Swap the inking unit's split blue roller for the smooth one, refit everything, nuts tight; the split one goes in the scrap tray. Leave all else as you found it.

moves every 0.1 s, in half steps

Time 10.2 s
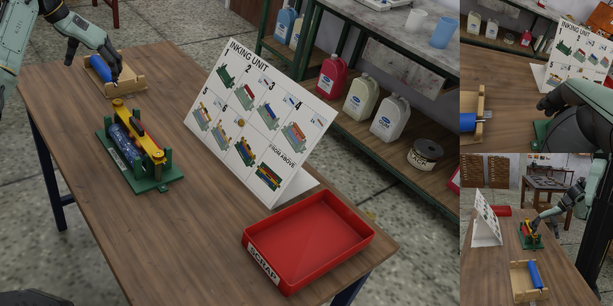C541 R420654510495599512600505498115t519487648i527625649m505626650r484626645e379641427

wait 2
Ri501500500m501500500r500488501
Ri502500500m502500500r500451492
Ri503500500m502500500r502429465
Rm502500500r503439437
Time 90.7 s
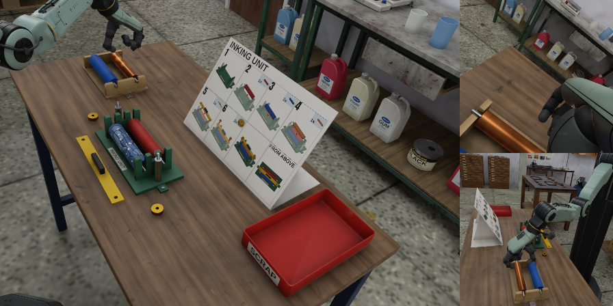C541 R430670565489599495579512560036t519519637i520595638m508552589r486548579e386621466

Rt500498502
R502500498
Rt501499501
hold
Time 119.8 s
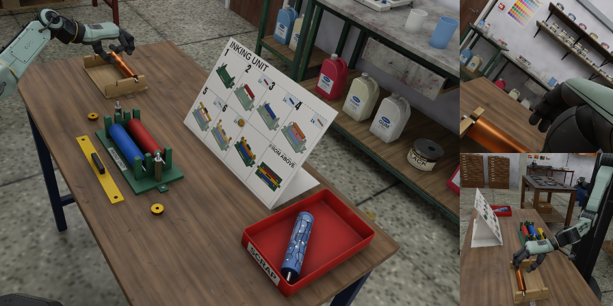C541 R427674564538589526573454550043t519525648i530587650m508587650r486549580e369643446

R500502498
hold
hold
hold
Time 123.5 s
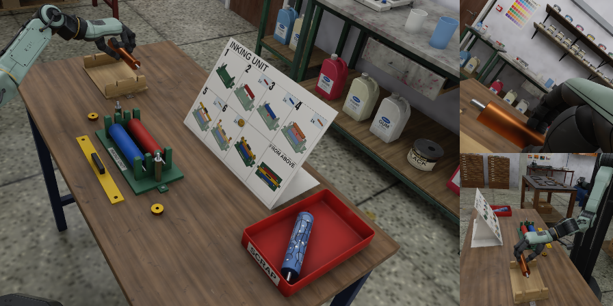C541 R432665554539588527573453550026t520533648i531578649m512579650r486551568e370647438

R530474394
R528474396498500502500
R528478396495500505500t507551474
R530482394492500509500
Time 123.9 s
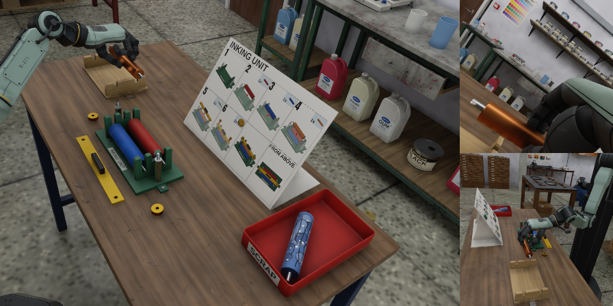C541 R438660531537589526573455551026t520533648i531578649m512578650r486552568e369654422

R535490393489502512500
R535494393488502516500
R535496393488500518500
R535496393486500519500
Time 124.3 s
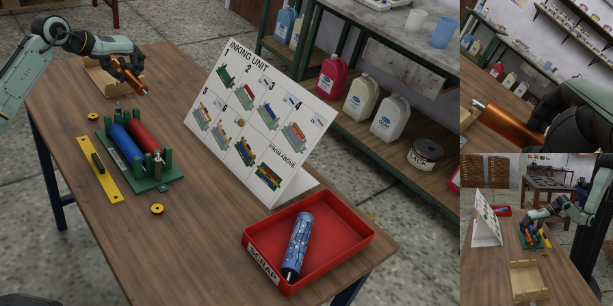C541 R445659508527595519578468554026t520533648i531578649m512579650r486552568e370656412

R535496393486502519500
R534496395486502519500
R534498395486500519500
R534498395484500519500
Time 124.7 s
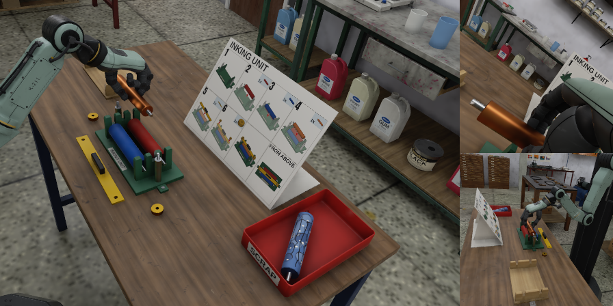C541 R453659484513599509581485557026t520533648i531578649m512579650r486552568e374656408

R533506399484502517500
R529514408487502516500t508551474
R519528439491500512500
R510538473
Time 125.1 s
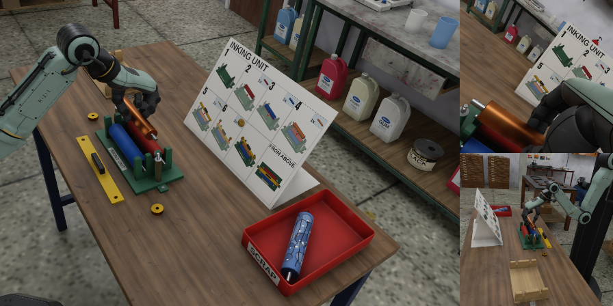C541 R458662466501600500582499558026t521533648i531578649m512578650r486552568e378656405

R501528494
R498508500
hold
R500498500
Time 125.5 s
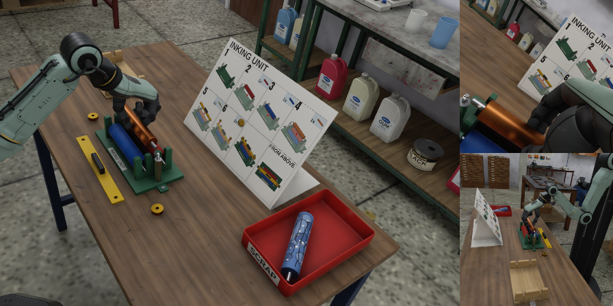C541 R458666465501600500582500557026t521533648i531578649m512578650r486552568e376657404

R500500500t508551474i497476491m494472486
R500508498500504500500
R501518496500506500500m498473487
R500524498500504500500t503552473i496474490m507482492
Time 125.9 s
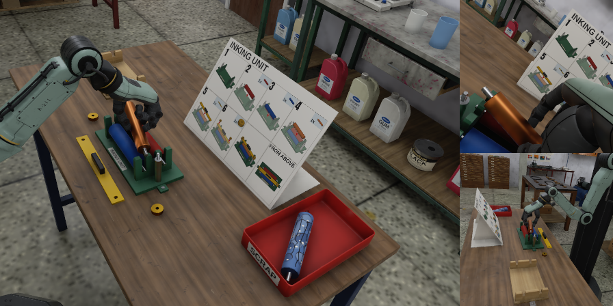C541 R459669464501600499583500555023t528533648i532580650m502572648r486552568e375657403

R500524500
R500534500t498551474m499481491
R500544502t499550474m499478489
R500546500
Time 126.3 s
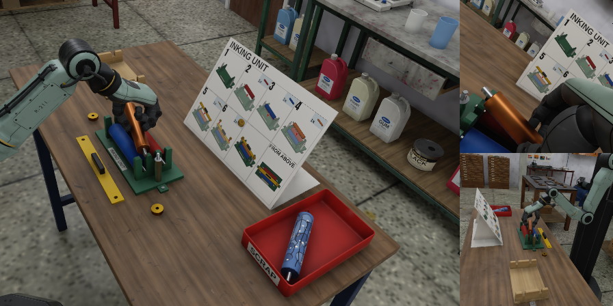C541 R459669464502600501583498555024t528534648i530579650m507574648r486552568e374657403

hold
hold
R500534500
R500524500
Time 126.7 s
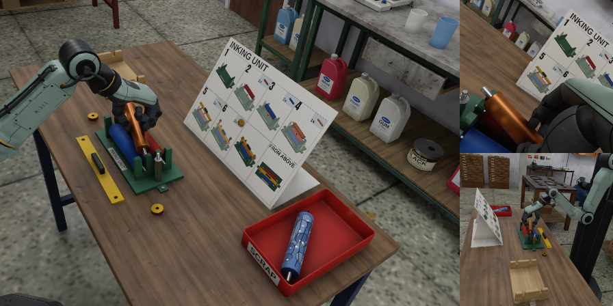C541 R459669464502600501583498555024t528533648i530579650m507574648r486552568e374657403

R500514500
R500502500
R500494500
R500486500
